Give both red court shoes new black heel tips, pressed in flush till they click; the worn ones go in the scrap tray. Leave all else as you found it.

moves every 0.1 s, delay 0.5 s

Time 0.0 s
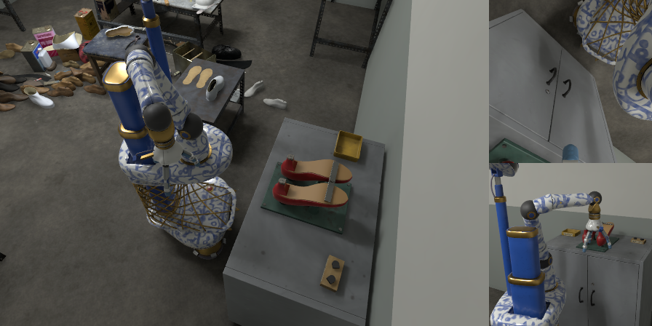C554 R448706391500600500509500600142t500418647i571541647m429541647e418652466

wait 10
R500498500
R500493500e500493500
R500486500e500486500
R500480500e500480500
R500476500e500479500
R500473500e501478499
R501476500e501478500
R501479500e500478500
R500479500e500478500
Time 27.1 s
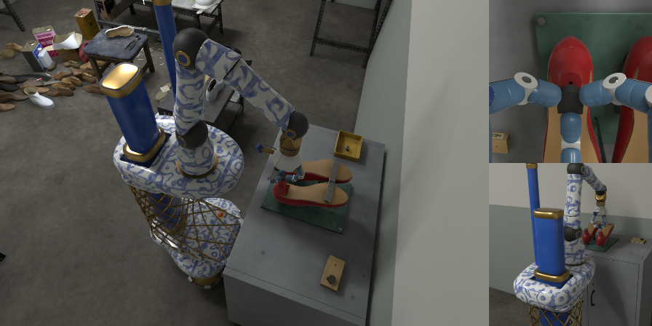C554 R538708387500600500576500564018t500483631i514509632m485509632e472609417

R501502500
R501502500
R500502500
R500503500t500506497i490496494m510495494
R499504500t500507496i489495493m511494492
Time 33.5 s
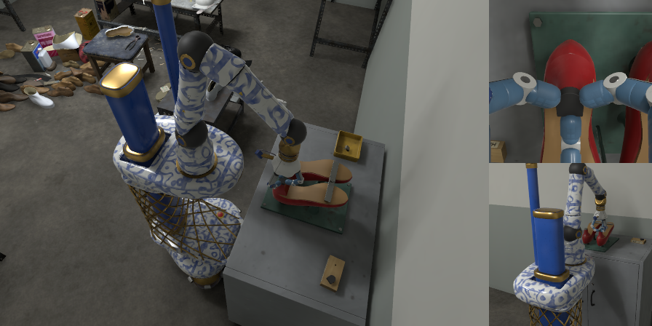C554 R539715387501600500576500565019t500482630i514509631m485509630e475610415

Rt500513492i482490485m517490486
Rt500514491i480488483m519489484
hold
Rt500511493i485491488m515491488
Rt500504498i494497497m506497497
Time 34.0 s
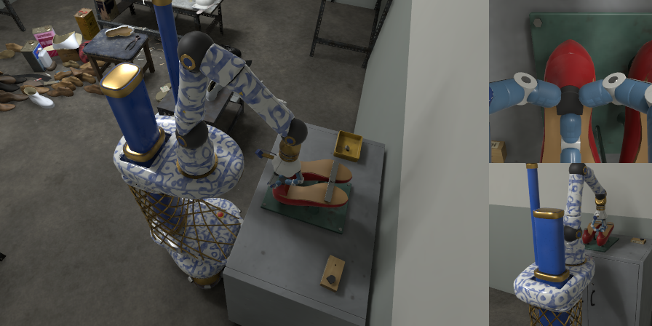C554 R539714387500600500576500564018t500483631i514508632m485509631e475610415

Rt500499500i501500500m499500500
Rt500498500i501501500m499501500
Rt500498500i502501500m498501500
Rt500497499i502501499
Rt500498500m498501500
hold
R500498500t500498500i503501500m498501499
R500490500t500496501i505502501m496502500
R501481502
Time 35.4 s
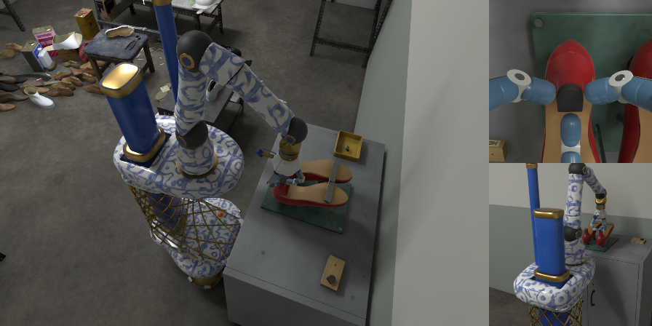C554 R539712387500600500576500564029t500477632i519511632m481511632e474609416

R513503534
R510506526
R507508519
R504505510
hold
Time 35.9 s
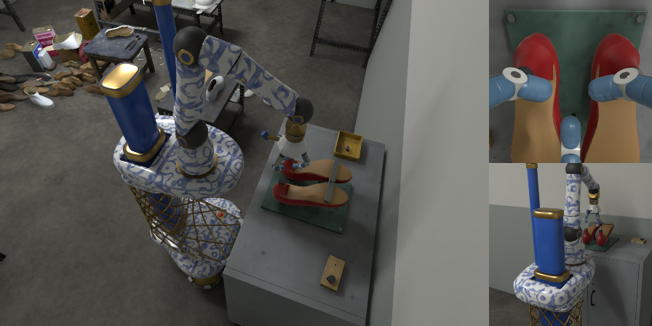C554 R544706401500600500576500564034t500475632i522512633m478513632e472609419

R500500500
hold
hold
hold
R500508500
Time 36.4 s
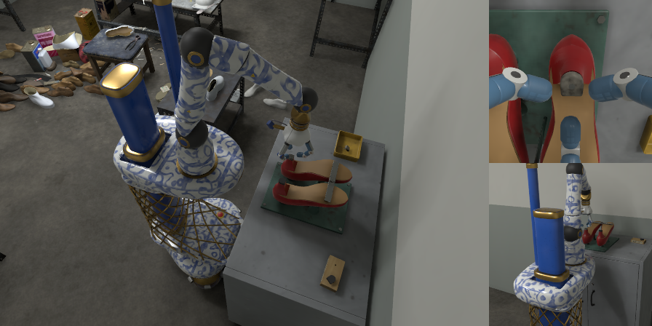C554 R548708413500600500576500564034t500475632i522512633m478513632e476610419

R500515500
R500516500
R500512500
hold
R500502500
hold
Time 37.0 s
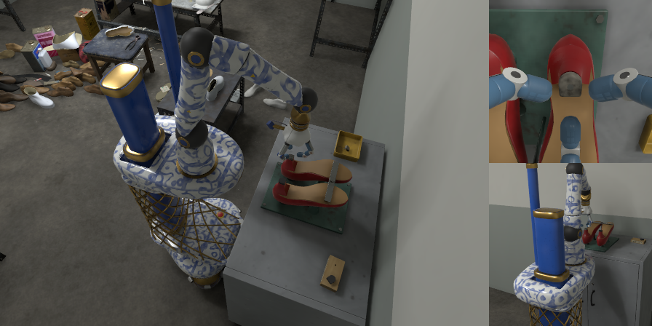C554 R548710413500600500576500564034t500475632i522512633m478513632e476610419

Rt500506500i495498500m504498500
hold
Rt500505500i495497500m504498500
Rt500503500i496497500m504498500
Rt500498500i496497500m504498500
Ri499500500m504497500
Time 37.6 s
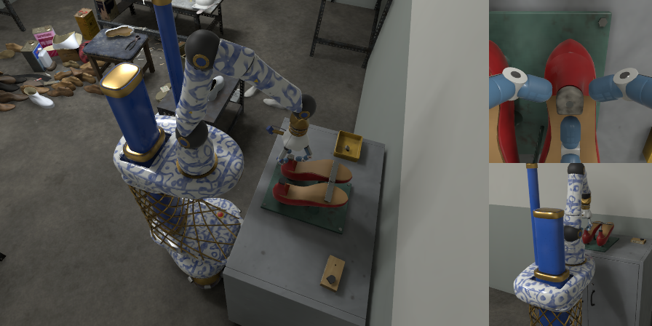C554 R549715413500600500576500564034t500475632i522512633m478513632e479610418

Ri500500499m504497500
Rt500501500i498499499m500499500
Rt500508496i489494493m508495494
Rt500514491i481489485m516491486
Rt500513492m517491486
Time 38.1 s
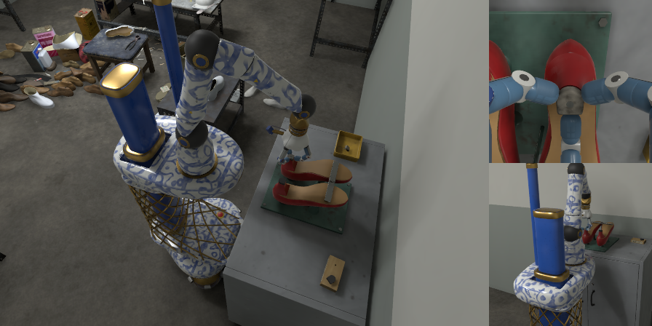C554 R549715413500600500576500564022t500480633i516509633m484510632e479610418

Rt500511493i484490487m515492488
hold
hold
R500497500
R500495500
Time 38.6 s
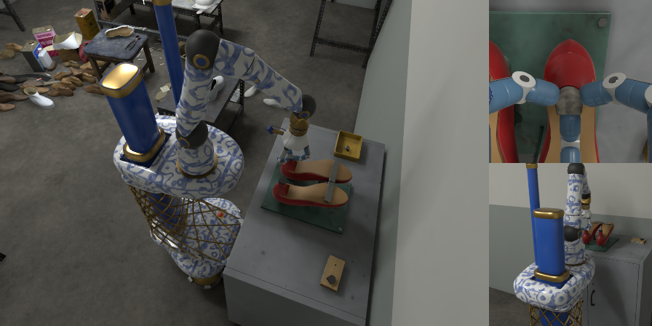C554 R549715413500600500576500564018t500481631i514509632m486508632e479610418

R500493500i482490486m516491488
R500491499t500513491i480489483m518490485
R499488500t500515490i479488482m520489483
R499485500t500516489i479487480m520489481
R499485500i479487481
R500487500m520489482
R500490500
R500494500
hold
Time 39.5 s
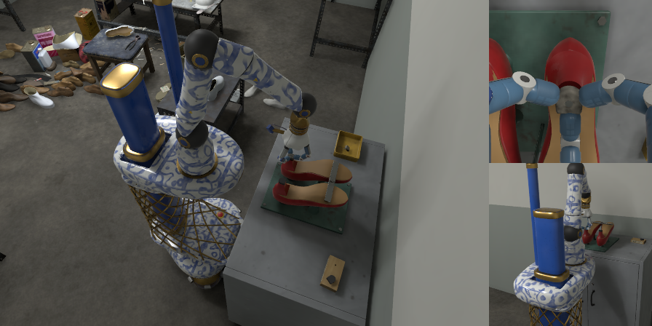C554 R549713413500600500576500564017t500482632i513508632m487507632e478610418

hold
hold
hold
R510496507
R522492514
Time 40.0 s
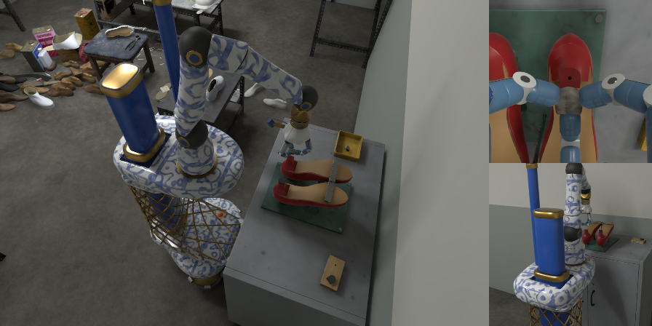C554 R548706413500600500576500564017t500482631i513508631m487507632e475609419

R534492521
R540494525
R544497529
R545501530
R544509529
